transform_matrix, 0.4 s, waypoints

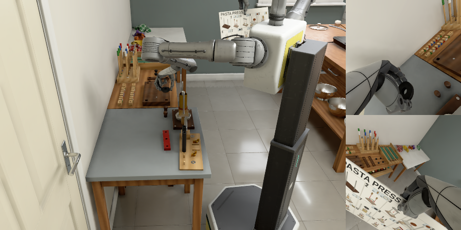R 501 -624 562, -21 10 -97, 88 -41 -23, 0, tips 17 44 133, 26 55 136, 7 56 135, -11 46 60. L 609 105 240, 0 1 -100, -85 -52 0, 46, tips 13 -17 134, 26 -78 135, 7 -80 135, -11 -47 60. Base. Camera -416 1340 1007, 53 -68 -51, -79 -61 0
right matrix: 0.426 0.880 -0.210 0.501 0.905 -0.415 0.099 -0.624 0.000 -0.232 -0.973 0.562; gripper: 0.000; thumb: 0.017 0.044 0.133; index: 0.026 0.055 0.136; middle: 0.007 0.056 0.135; ring: -0.011 0.046 0.060
left matrix: 0.521 -0.854 -0.005 0.609 -0.854 -0.521 0.007 0.105 -0.008 0.001 -1.000 0.240; gripper: 0.046; thumb: 0.013 -0.017 0.134; index: 0.026 -0.078 0.135; middle: 0.007 -0.080 0.135; ring: -0.011 -0.047 0.060
base: 0.000 0.000 0.000

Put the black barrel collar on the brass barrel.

right matrix: 0.426 0.880 -0.210 0.501 0.905 -0.414 0.099 -0.625 0.001 -0.232 -0.973 0.562; thumb: 0.016 0.091 0.103; index: 0.016 0.023 0.115; middle: 0.004 0.034 0.121
left matrix: 0.499 -0.866 -0.004 0.556 -0.866 -0.499 0.007 0.028 -0.008 0.000 -1.000 0.249; gripper: 0.031; thumb: 0.013 -0.036 0.131; index: 0.025 -0.070 0.134; middle: 0.006 -0.070 0.133; ring: -0.011 -0.046 0.060
